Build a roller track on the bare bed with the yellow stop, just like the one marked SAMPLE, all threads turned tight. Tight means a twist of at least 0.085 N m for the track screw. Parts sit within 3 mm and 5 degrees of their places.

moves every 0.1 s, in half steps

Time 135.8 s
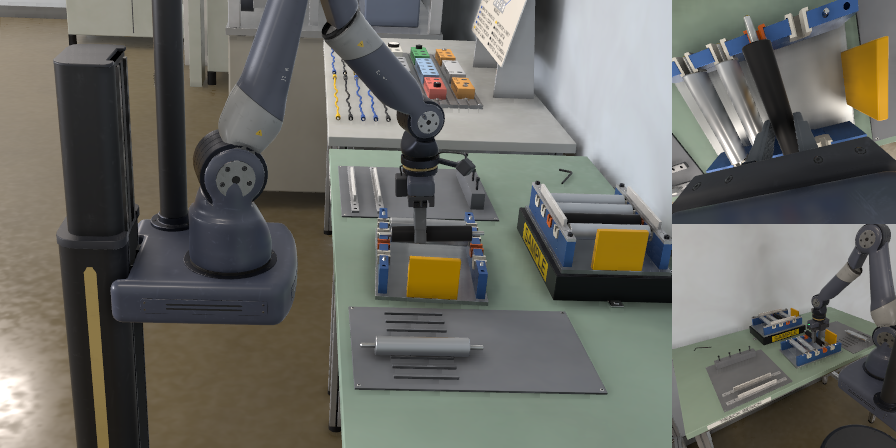C524 R544676634506600499497499400029e491550620

R498508498
R496508499
R496508499
R496510499
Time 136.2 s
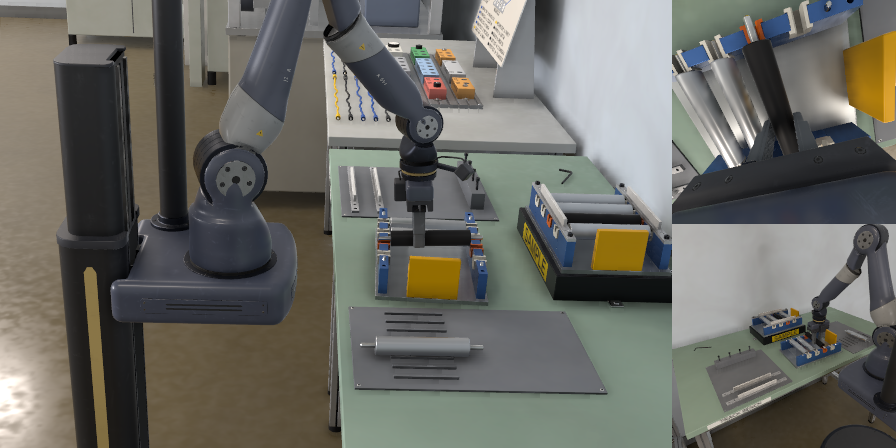C524 R544678634506600499497499400029e492551620

R498512498500500502500
R500514498501500506500
R502514498500500510500
R502514498499500508500
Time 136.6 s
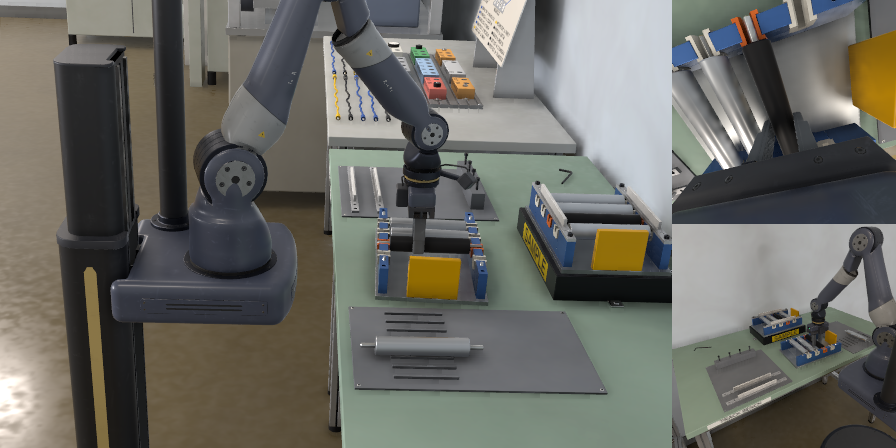C524 R544681634501600499496499400029e497553621

R502512498501498504500
R498506498500500502500
hold
hold
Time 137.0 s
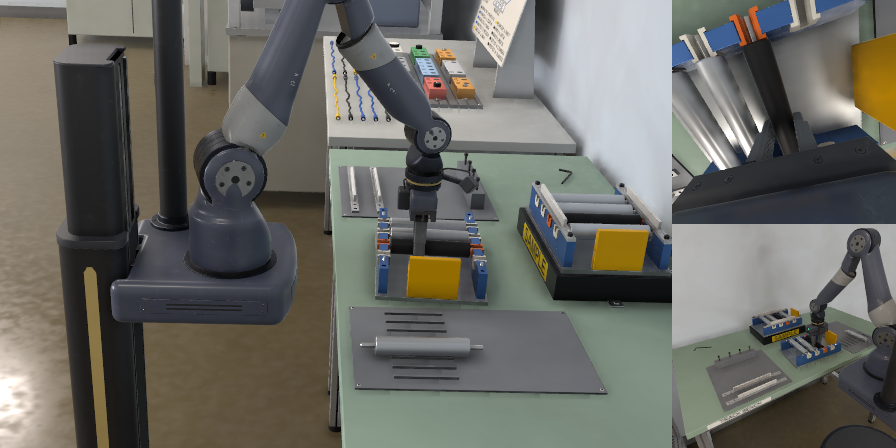C524 R544683634499600499496499400029e499554622

R500502498500500500510
hold
R500502498
hold
hold
